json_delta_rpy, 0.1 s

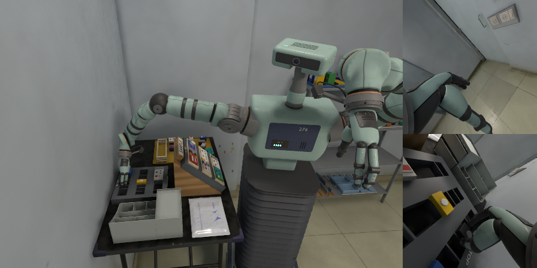R 119 -725 48, 5 -16 -99, 96 26 1, 17, tips 11 24 104, 17 54 105, 3 54 105. L 534 -5 502, 0 0 -100, -100 0 0, 81, tips 13 10 103, 18 -89 104, 3 -90 105. Base. Camera 956 -258 783, -88 -10 -47, -12 99 1

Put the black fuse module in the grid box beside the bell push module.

{"right": {"position": {"x": 0.1, "y": -0.2, "z": 1.8}, "grip": 0.04, "thumb": {"thumb_x": -3.0, "thumb_y": -17.0, "thumb_z": 8.0}, "index": {"index_x": 0.0, "index_y": 11.0, "index_z": 4.0}, "middle": {"middle_x": 0.0, "middle_y": 6.0, "middle_z": 2.0}}}
